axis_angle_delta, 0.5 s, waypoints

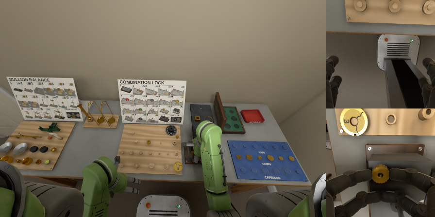R 356 -170 72, 0 0 -100, 100 2 0, 20, tips 18 -18 131, 18 18 131, -18 6 130, -18 -6 130. L 188 187 121, 0 0 -100, 0 -100 0, 126, tips 18 74 147, 18 -74 147, -18 -74 147, -18 74 147. Base. Camera 105 2 797, 61 1 -79, 2 -100 0

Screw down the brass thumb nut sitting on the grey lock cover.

right position: 0.8 0.2 1.5; rotation: 0.00 0.00 1.00 28.1; gripper: 3.4; thumb: 0.0 -0.8 -0.1; index: 0.0 0.8 0.0; middle: 0.0 1.2 0.0; ring: 0.0 -1.2 0.0
left position: 0.0 0.0 0.0; rotation: -0.61 0.79 -0.03 0.1
base: 0.0 0.0 0.0
